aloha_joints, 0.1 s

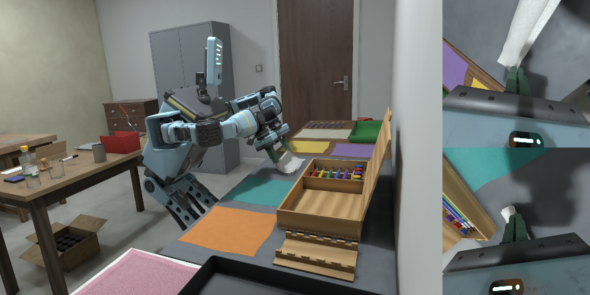R joints 130 30 -93 111 -111 85 6, 553 -96 63, 42 0 -91, -88 23 -41, 2. L joints 143 30 -107 112 -105 74 9, 556 107 64, 43 1 -90, -87 -24 -42, 2. Torso joints 277. Base. Camera 965 -1391 495, -46 85 -25, 89 45 -9
[2.490, 0.523, -1.873, 1.953, -1.833, 1.284, 0.163, 0.02, 2.274, 0.528, -1.616, 1.942, -1.932, 1.481, 0.098, 0.02, 0.277, 0.000, 0.000, 0.000]

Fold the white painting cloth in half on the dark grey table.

[2.477, 0.532, -1.897, 2.033, -1.930, 1.286, 0.259, 0.04, 2.255, 0.543, -1.640, 2.019, -2.013, 1.477, 0.170, 0.03, 0.277, 0.000, 0.000, 0.000]
